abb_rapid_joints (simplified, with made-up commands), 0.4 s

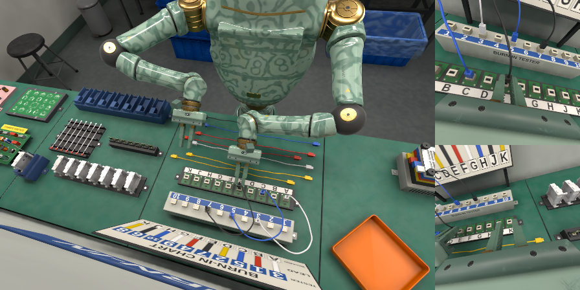R joints 91 51 -115 139 39 -100 135, 461 -190 143, 82 1 -57, 2 -100 1, 21. L joints 77 15 -106 104 43 -102 137, 523 22 64, 81 0 -59, 0 -100 0, 13. Torso joints 344. Base. Camera 812 88 818, -47 -21 -86, -26 96 -9
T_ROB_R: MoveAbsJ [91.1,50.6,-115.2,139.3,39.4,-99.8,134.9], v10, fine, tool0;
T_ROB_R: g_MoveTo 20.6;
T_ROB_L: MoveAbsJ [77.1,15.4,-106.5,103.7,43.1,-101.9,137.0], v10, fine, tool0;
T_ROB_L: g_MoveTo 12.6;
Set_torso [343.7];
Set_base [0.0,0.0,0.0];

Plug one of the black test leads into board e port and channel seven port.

T_ROB_R: MoveAbsJ [91.1,50.5,-115.2,139.3,39.5,-99.9,134.9], v10, fine, tool0;
T_ROB_L: MoveAbsJ [76.8,15.4,-106.7,103.2,42.5,-101.2,136.8], v10, fine, tool0;
T_ROB_L: g_MoveTo 0.0;
Set_base [0.0,-0.1,0.0];
